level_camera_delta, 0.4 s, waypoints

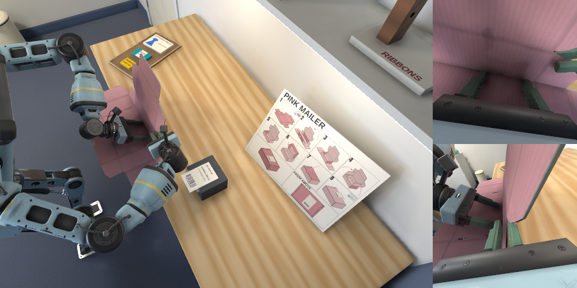R -240 867 602, -49 41 77, 84 -3 55, 15. L -314 916 657, 71 59 39, 49 0 -87, 76. Base. Camera 1694, 0 84 54, 100 0 0

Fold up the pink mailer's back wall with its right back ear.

R469518488492498498517 L497511501501500504500 B500500500
